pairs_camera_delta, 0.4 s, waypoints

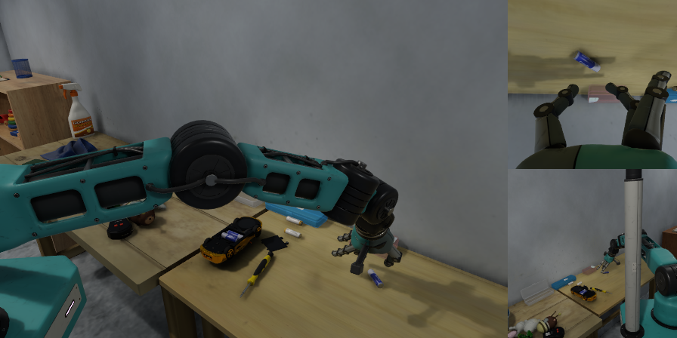R 260 191 799, 28 64 72, -85 -18 50, 37, tips 0 -27 122, 19 82 112, 0 25 123, -19 82 112. Camera 1318, -4 -91 -40

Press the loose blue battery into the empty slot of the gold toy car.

position x=+2 y=+13 z=+6 rotation rx=+0.1 ry=+0.1 rz=+0.0 grip=-1 thumb thumb_x=+0 thumb_y=+0 thumb_z=+0 index index_x=+0 index_y=+4 index_z=-4 middle middle_x=+0 middle_y=+1 middle_z=+0 ring ring_x=+0 ring_y=+4 ring_z=-4
